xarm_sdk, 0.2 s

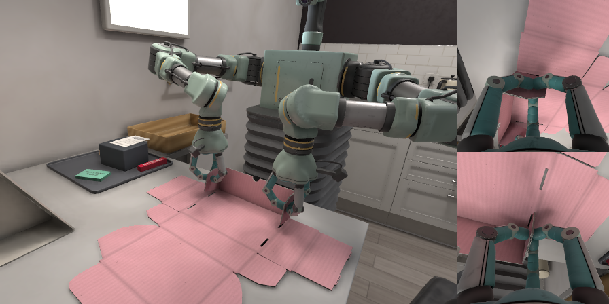R 464 -60 55, -4 1 -100, -23 -97 0, 0, tips 0 -14 132, 7 1 133, -3 3 133. L 464 178 55, -4 -1 -100, 73 68 -4, 1, tips 0 6 133, 5 -2 133, -11 -6 130. Base. Camera 978 379 381, -76 -56 -34, -61 79 5
right.set_servo_cartesian([463.6, -59.9, 54.9, 179.9, 2.5, -13.1])
right.set_gripper_position(2)
right.move_thumb(0.0, -13.6, 131.8)
right.move_index(6.8, 1.5, 133.0)
right.move_middle(-2.9, 2.6, 132.8)
left.set_servo_cartesian([464.1, 178.1, 55.0, -177.7, -1.0, 132.8])
left.set_gripper_position(3)
left.move_thumb(0.0, 6.4, 132.6)
left.move_index(5.0, -2.3, 132.5)
left.move_middle(-11.3, -6.2, 130.5)
base.move(0.0, 0.0, 0.0)

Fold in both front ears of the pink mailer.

right.set_servo_cartesian([459.3, -35.3, 53.0, 182.8, 7.0, 7.2])
right.set_gripper_position(28)
right.move_thumb(0.0, -3.7, 124.8)
right.move_index(-11.6, -6.4, 117.7)
right.move_middle(12.6, -7.2, 118.3)
left.set_servo_cartesian([461.4, 154.3, 53.5, -172.4, -0.8, 112.7])
left.set_gripper_position(0)
left.move_thumb(0.0, -5.1, 124.0)
left.move_index(-11.4, 6.3, 118.4)
left.move_middle(0.2, 0.1, 122.0)
base.move(0.1, 0.0, 0.0)
